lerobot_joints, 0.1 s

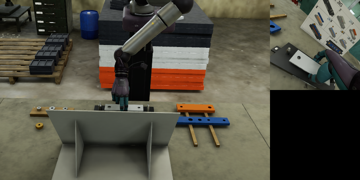R joints -26 85 -47 105 -33 -52 67, 536 -85 46, 1 0 -100, 100 -1 1, 45, tips 16 16 125, 23 75 125, 6 76 125, -10 43 56, -22 42 51. Torso joints 862. Base. Camera 1648 -75 771, -87 3 -49, 1 100 4
{"j1.pos": -26.2, "j2.pos": 84.8, "j3.pos": -47.3, "j4.pos": 105.3, "j5.pos": -33.0, "j6.pos": -52.0, "j7.pos": 67.3, "grip.pos": 47, "thumb_x.pos": 15.6, "thumb_y.pos": 15.6, "thumb_z.pos": 124.6, "index_x.pos": 23.0, "index_y.pos": 75.4, "index_z.pos": 125.4, "middle_x.pos": 6.1, "middle_y.pos": 75.6, "middle_z.pos": 125.3, "ring_x.pos": -9.8, "ring_y.pos": 43.0, "ring_z.pos": 55.9, "little_x.pos": -21.8, "little_y.pos": 41.8, "little_z.pos": 51.1, "t1.pos": 861.7, "forward.pos": 0.0, "left.pos": 0.0, "turn_left.pos": 0.0}

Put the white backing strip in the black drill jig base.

{"j1.pos": -26.4, "j2.pos": 85.1, "j3.pos": -47.0, "j4.pos": 105.4, "j5.pos": -32.4, "j6.pos": -51.9, "j7.pos": 67.0, "grip.pos": 31, "thumb_x.pos": 18.0, "thumb_y.pos": 36.0, "thumb_z.pos": 121.4, "index_x.pos": 22.4, "index_y.pos": 66.7, "index_z.pos": 124.3, "middle_x.pos": 5.5, "middle_y.pos": 66.7, "middle_z.pos": 123.1, "ring_x.pos": -9.9, "ring_y.pos": 43.2, "ring_z.pos": 55.6, "little_x.pos": -21.1, "little_y.pos": 41.0, "little_z.pos": 51.0, "t1.pos": 861.6, "forward.pos": 0.1, "left.pos": 0.1, "turn_left.pos": 0.0}
